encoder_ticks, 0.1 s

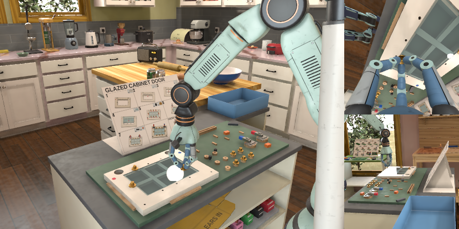R joints -22 17 116 -5 40 26, 385 157 93, 1 -1 -100, 100 -1 1, 7, tips 0 -11 146, 10 6 146, -10 5 147. Torso joints 274. Base. Camera -227 728 586, 71 -60 -35, -64 -77 0
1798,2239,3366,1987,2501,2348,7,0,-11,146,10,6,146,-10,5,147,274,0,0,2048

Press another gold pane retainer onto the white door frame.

1729,2273,3330,1981,2506,2420,0,0,-3,142,0,0,140,1,-1,141,274,0,0,2048
